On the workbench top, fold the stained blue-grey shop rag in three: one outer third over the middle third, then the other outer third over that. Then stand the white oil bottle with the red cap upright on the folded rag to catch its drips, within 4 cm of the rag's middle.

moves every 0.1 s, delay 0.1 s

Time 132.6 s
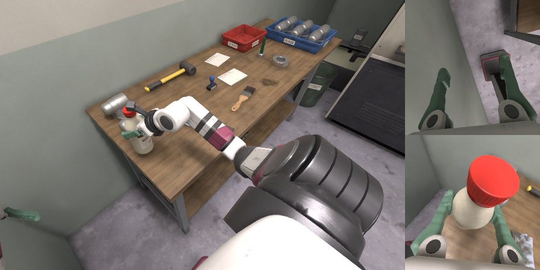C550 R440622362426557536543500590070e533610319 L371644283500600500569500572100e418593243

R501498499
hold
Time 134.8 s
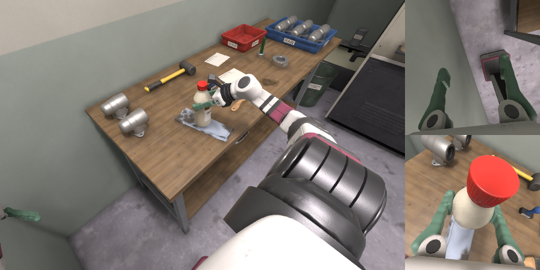C550 R497626400426557536543500590070e565591327 L371644283500600500569500572100e417593243

R500505499
R500503499
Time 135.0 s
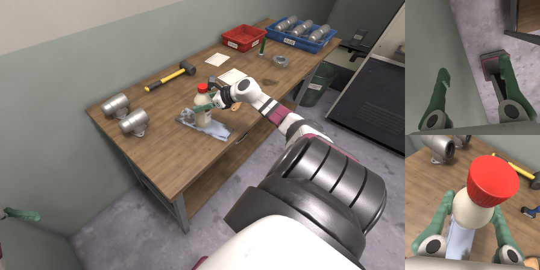C550 R497628400426557536543500590070e564592327 L371644283500600500569500572100e418593243

hold
hold
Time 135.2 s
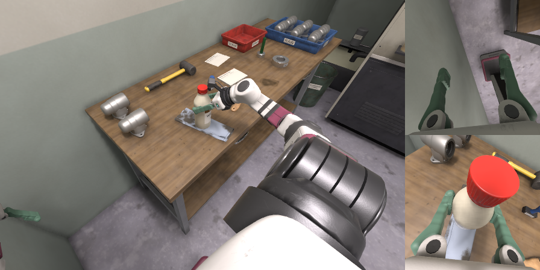C550 R497629400426557536543500590070e564593327 L371644283500600500569500572100e417593243

hold
hold
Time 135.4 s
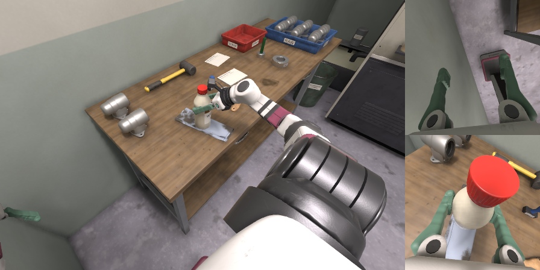C550 R497629400426557536543500590070e564593327 L371644283500600500569500572100e417593243

hold
hold
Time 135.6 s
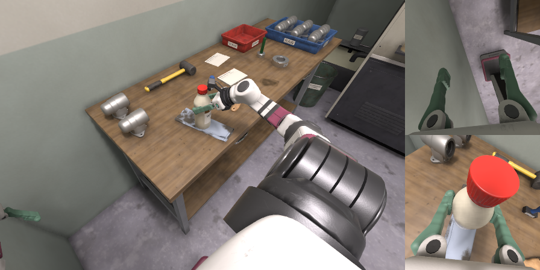C550 R497629400426557536543500590070e564593327 L371644283500600500569500572100e418593243

R500498498
hold
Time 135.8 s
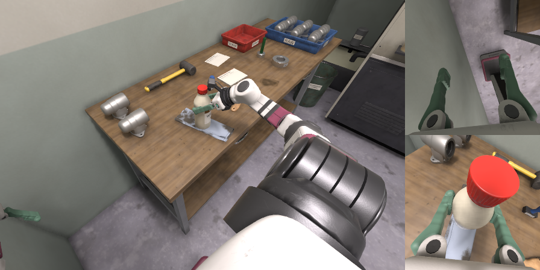C550 R497629400426557536543500590070e564593327 L371644283500600500569500572100e417593243

hold
R501500499
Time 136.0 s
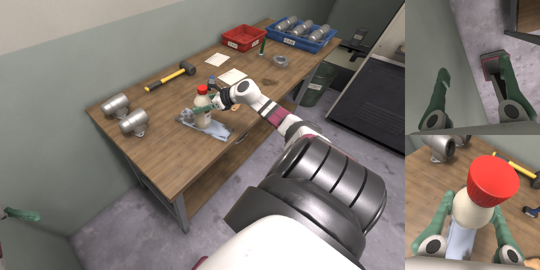C550 R497629399426557536543500590070e564593326 L371644283500600500569500572100e417593243

R501501499
hold
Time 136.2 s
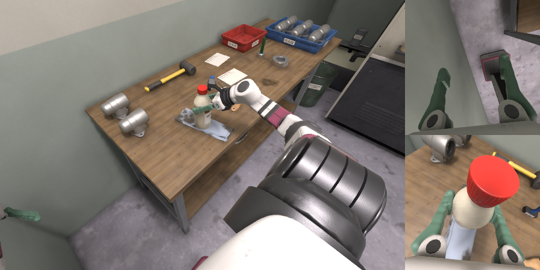C550 R497629400426557536543500590070e564593326 L371644283500600500569500572100e417593243

hold
R500501500499500500530
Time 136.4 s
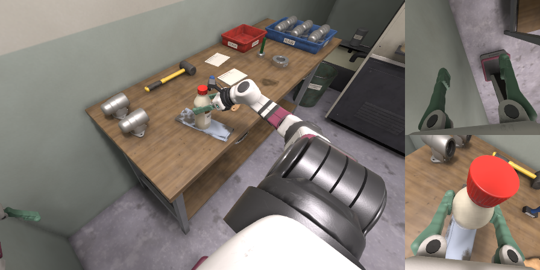C550 R497629400426557536543500590070e564593327 L371644283500600500569500572100e417593244

hold
hold
